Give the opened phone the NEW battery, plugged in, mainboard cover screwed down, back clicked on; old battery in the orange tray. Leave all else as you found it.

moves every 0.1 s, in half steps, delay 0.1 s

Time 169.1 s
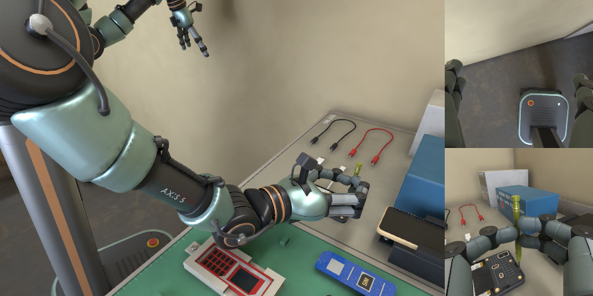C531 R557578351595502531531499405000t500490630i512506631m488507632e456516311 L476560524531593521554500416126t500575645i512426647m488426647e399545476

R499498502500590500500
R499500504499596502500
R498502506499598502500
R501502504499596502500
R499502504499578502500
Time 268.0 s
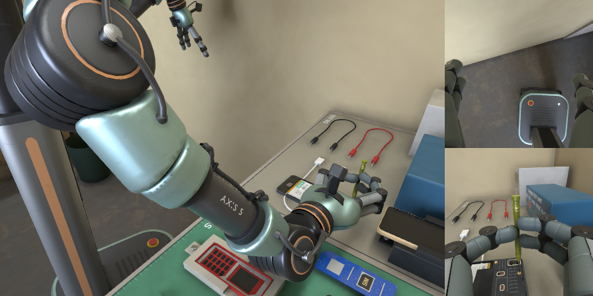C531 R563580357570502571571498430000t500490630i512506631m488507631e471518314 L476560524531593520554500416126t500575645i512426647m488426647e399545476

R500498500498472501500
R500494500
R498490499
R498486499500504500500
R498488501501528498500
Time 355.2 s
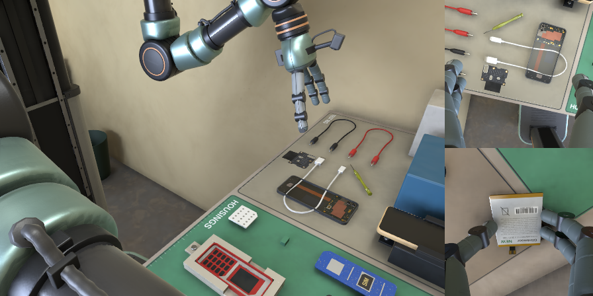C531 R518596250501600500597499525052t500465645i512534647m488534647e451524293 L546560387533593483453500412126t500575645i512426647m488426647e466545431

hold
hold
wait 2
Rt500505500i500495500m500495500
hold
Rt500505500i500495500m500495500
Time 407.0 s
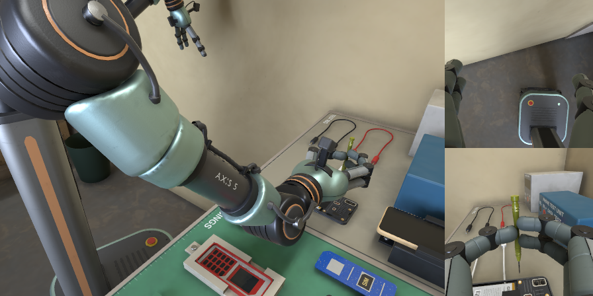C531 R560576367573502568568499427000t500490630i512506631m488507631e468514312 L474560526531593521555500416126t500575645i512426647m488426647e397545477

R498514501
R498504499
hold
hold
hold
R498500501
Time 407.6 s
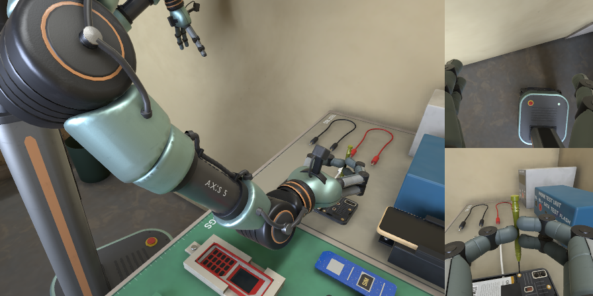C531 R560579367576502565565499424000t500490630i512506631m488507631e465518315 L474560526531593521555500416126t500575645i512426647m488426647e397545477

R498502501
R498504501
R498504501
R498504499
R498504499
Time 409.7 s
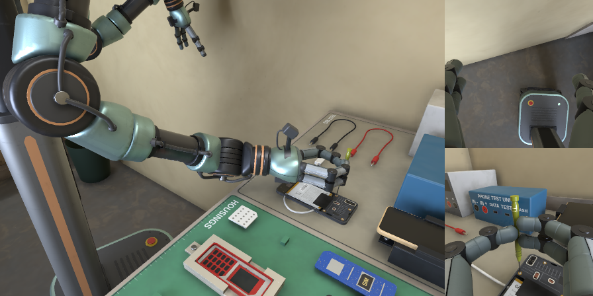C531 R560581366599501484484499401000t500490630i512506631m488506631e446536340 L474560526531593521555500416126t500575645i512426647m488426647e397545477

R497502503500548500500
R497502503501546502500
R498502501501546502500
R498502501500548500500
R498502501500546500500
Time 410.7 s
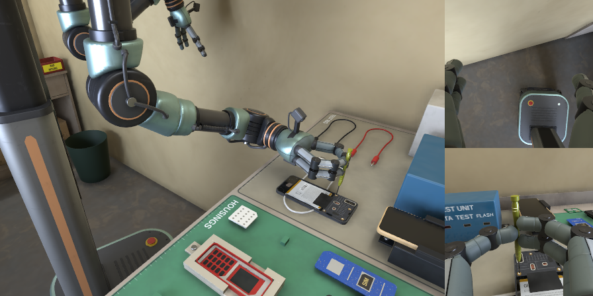C531 R559580365571502429429499429000t500490630i512506631m488506631e457545368 L474560526531593521555500416126t500575645i512426647m488426647e397545477

R500492494501428498500
R498496493498404499500
R498496493500398500500
R499500496500404500500
R501502498499412502500
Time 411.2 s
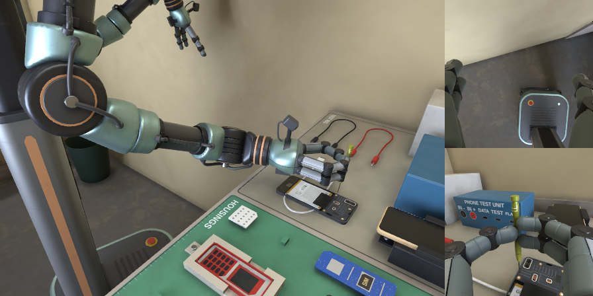C531 R560578366598501481481499402000t500490630i512506631m488506631e446536340 L473560526531593521555500416126t500575645i512426647m488426647e397545477

R502500499500424500500
R502498499500428500500
R501498498500428500500
R500498500500428500500
R500500500502434501500
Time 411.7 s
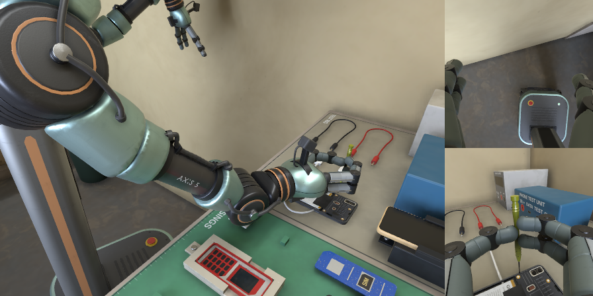C531 R560579367587501549549499413000t500490630i512506631m488506631e459520316 L474560526531593521555500416126t500575645i512426647m488426647e397545477

R499502502501446502500i500485490m500483487
R497502503499464502500
hold
hold
R498496501500500500500
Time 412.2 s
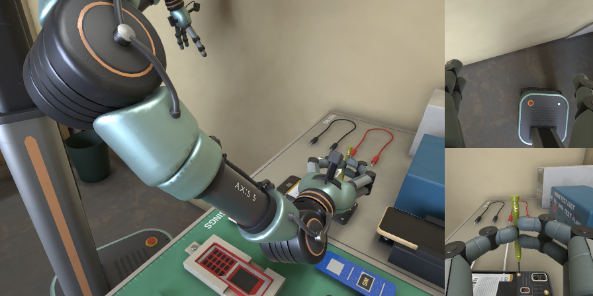C531 R560579367561502579579499439000t500490630i512506631m488506631e472519316 L474560526531593521555500416126t500575645i512426647m488426647e397545477

hold
hold
R498500501501500498500
R498502501
R498504499
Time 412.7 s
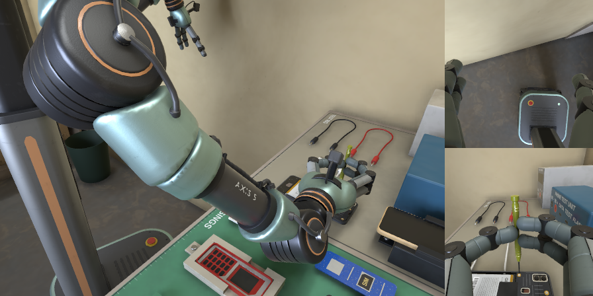C531 R560579367561502580580499439000t500490630i512506631m488506631e472519316 L474560526531593521555500416126t500575645i512426647m488426647e397545477

R498504499
R498504501
R498504501
hold
hold
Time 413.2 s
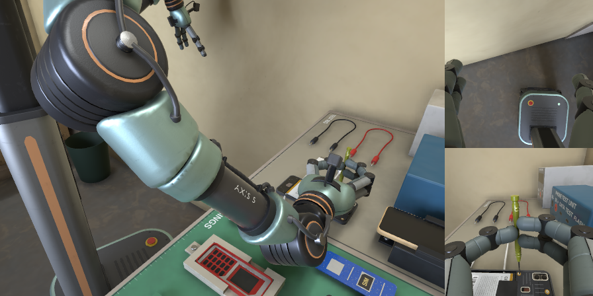C531 R560580368560501580580499440000t500490630i512506631m488506631e472520318 L474560526531593521555500416126t500575645i512426647m488426647e397545477

hold
R498500499
R498496499
hold
hold
R498500501
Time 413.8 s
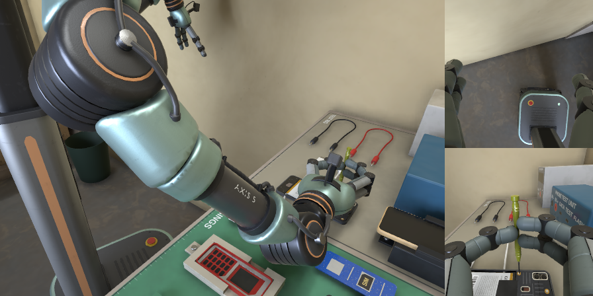C531 R560580367561502580580499439000t500490630i512506631m488506631e472520317 L474560526531593521555500416126t500575645i512426647m488426647e397545477

R498502501
R498504501
hold
hold
R496502499500518500500
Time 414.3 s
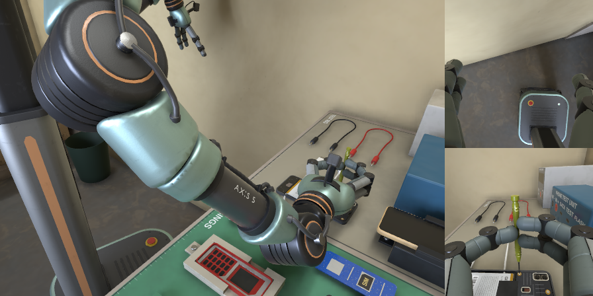C531 R560581368561501580580499439000t500490630i512506631m488506631e472521318 L474560526531593521555500416126t500575645i512426647m488426647e397545477

R494502498500536500500
R492502500500546500500
R492502500500546500500
R494502500500546500500
R496502501499546502500
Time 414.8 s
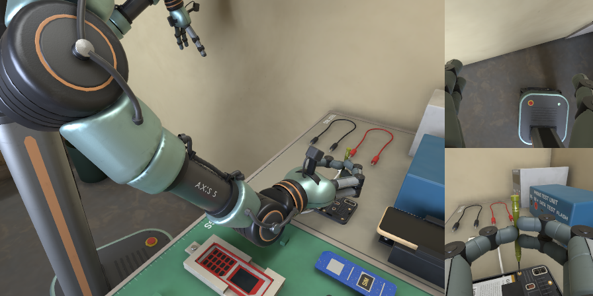C531 R560581367583501556556499417000t500490630i512506631m488506631e463521317 L474560526531593521555500416126t500575645i512426647m488426647e397545477

R496502501499546502500
R496502501499546502500
R496502501500546500500
R495502503500546500500
R495502503500548500500
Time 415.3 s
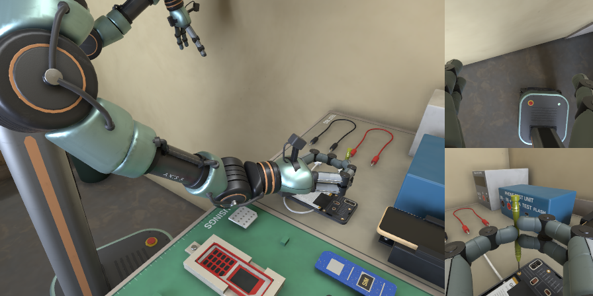C531 R560581367598501520520499402000t500490630i512506631m488506631e452527325 L474560526531593521555500416126t500575645i512426647m488426647e397545477

R498502501499548502500
R498502501499546502500
R497502503502546501500
R497502503502546501500
R498502501499546502500
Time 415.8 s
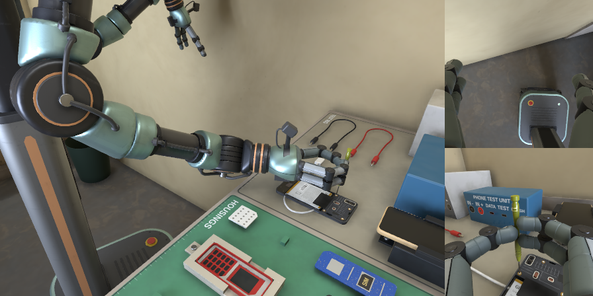C531 R560581366598501479479500402000t500490630i512506631m488506631e446536341 L474560526531593521555500416126t500575645i512426647m488426647e397545477

R498502501499548502500
R498502501500544500500
R498498501502528501500
R498494499
R499490498
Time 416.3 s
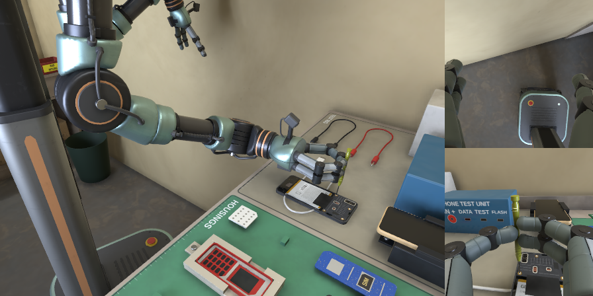C531 R559580366586501449449499414000t500490630i512506631m488506631e450542358 L474560526531593521555500416126t500575645i512426647m488426647e397545477

R499488498500496500500
R499488496500464500500
R500492494501428498500
R498496493501414498500
R497500495500418500500
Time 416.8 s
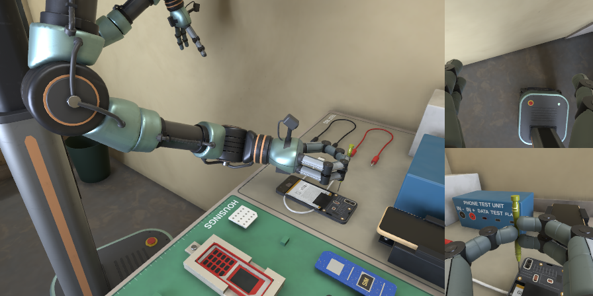C531 R560578366598501478478500402000t500490630i512506631m488506631e446538346 L474560526531593520555500416126t500575645i512426647m488426647e397545477

R501500496498420499500
R502500499498424499500
R502498499500428500500
R500498500502428501500
R500498500502428501500
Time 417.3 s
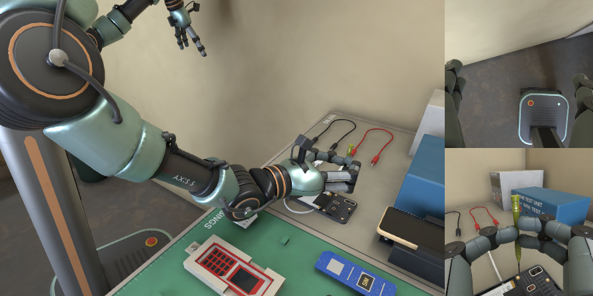C531 R560578367590501545545498410000t500490630i512506631m488506631e456522319 L474560526531593521555500416126t500575645i512426647m488426647e397545477

R502498501500426500500
R501498502500428500500
R499500502499436502500t500518486i500485491m500483486
R499502502499448502500
R497502503499470502500
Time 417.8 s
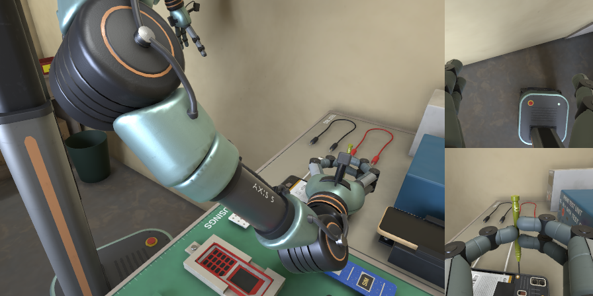C531 R560579367548501588588499452000t500490630i512506631m488506631e476520318 L474560526531593521555500416126t500575645i512426647m488426647e397545477

R495500503
hold
hold
R498500501
R499502502501498498500
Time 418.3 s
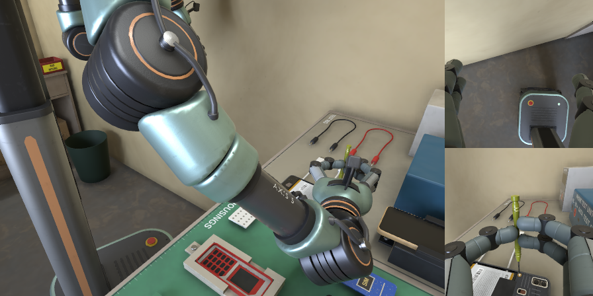C531 R560579368540501592592499460000t500490630i512506631m488506631e481522321 L474560526531593521555500416126t500575645i512426647m488426647e397545477

R499504502
R498504501
R498504501
R498502501
hold
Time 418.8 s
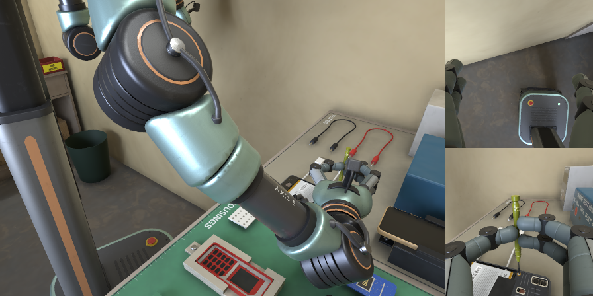C531 R560581368539501592592499461000t500490630i512506631m488506631e482523324 L474560526531593521555500416126t500575645i512426647m488426647e397545477

hold
R494502498498520499500
R492502498498538499500
R488502497500546500500
R492502498500546500500
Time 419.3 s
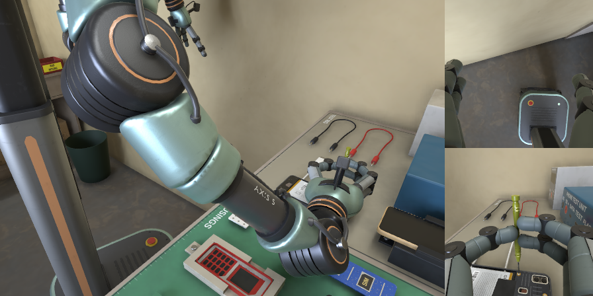C531 R560581368553501585585498447000t500490630i512506631m488506631e476522320 L474560526531593521555500416126t500575645i512426647m488426647e397545477

R494502500500548500500
R496502501499548502500
R494502500499546502500
R494502500500546500500
R494502500500546500500
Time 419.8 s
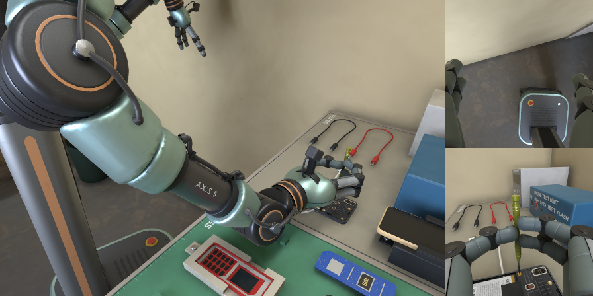C531 R560581367582501557557498418000t500490630i512506631m488506631e463521317 L474560526531593521555500416126t500575645i512426647m488426647e397545477

R496502501499546502500
R496502501499546502500
R496502501499546502500
R496502501500548500500
R496502501500548500500
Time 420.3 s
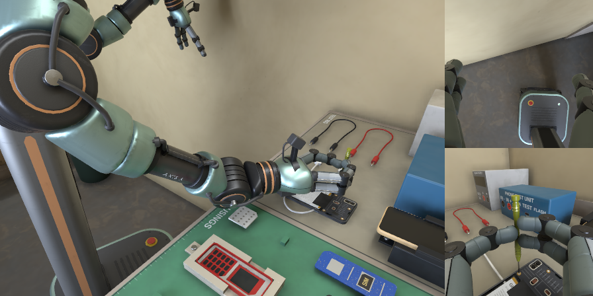C531 R560581367598501519519498402000t500490630i512506631m488506631e452527325 L474560526531593521555500416126t500575645i512426647m488426647e397545477

R495502503499546502500
R497502503499546502500
R497502503499546502500
R498502501500546500500
R498502501502546501500
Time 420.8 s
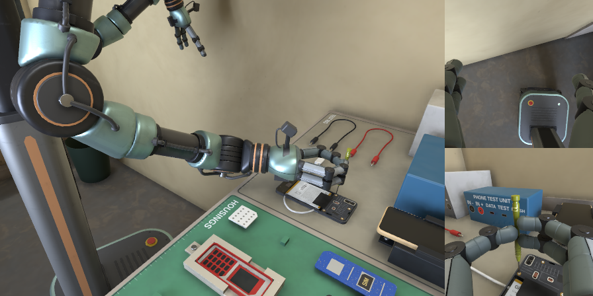C531 R560581366598501479479498402000t500490630i512506631m488506631e446536342 L474560526531593521555500416126t500575645i512426647m488426647e397545477

R497502503502546501500
R497502503499546502500m500482485
R497502503499548502500
R498500501501546502500
R499500502502542501500
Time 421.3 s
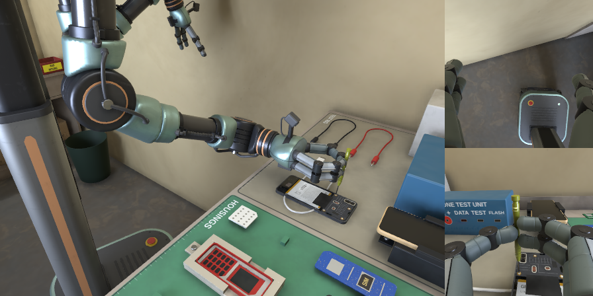C531 R559581366581500442442498419000t500490630i512506631m488506631e451543361 L474560526531593521555500416126t500575645i512426647m488426647e397545477

R500498500502530501500
R498494499
R497490497
R497486497500494500500
R499490496500462500500
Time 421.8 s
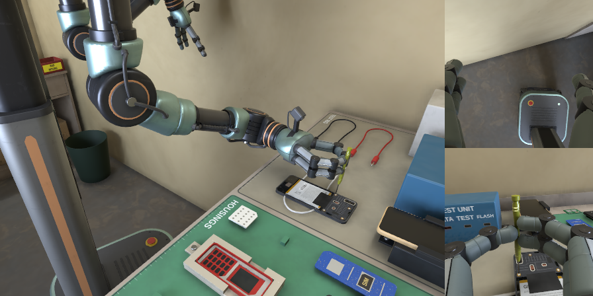C531 R559579366570501429429499429000t500490630i512506631m488506631e457545369 L474560526531593521555500416126t500575645i512426647m488426647e397545477

R500494494501426498500
R498494491499402498500
R498496493499392498500
R499500498500398500500
R501502498499414502500
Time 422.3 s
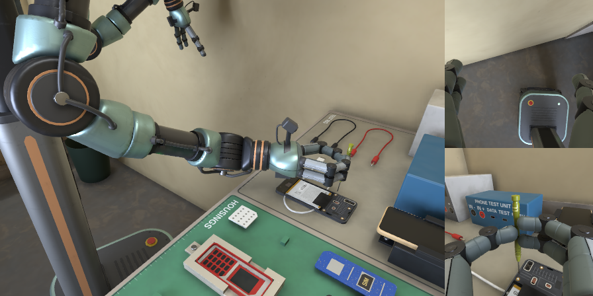C531 R560578366600500493493499400000t500490630i512506631m488506631e446535340 L473560526531593521555500416126t500575645i512426647m488426647e397545477

R502500499499424502500
R502498499500428500500
R500498500500430500500
R500498500500430500500
R500500500502436501500
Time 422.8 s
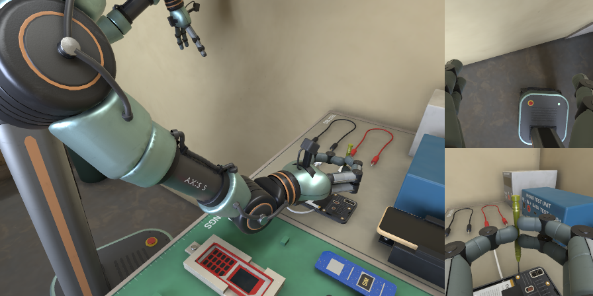C531 R560578367582501557557498418000t500490630i512506631m488506631e460520316 L474560526531593521555500416126t500575645i512426647m488426647e397545477

R500502500501448502500
R499502502499466502500
R497500503
hold
hold
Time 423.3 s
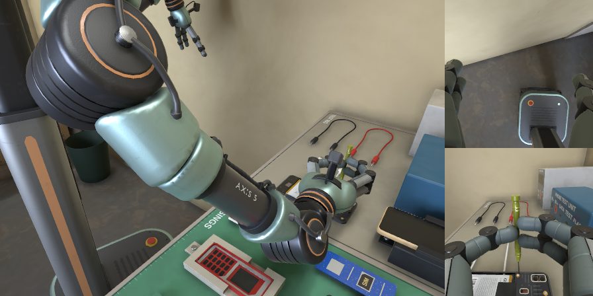C531 R560579368560501580580499440000t500490630i512506631m488506631e472519316 L474560526531593521555500416126t500575645i512426647m488426647e397545477

hold
hold
R498500501501500498500
R498502501
R498502501
R498502501
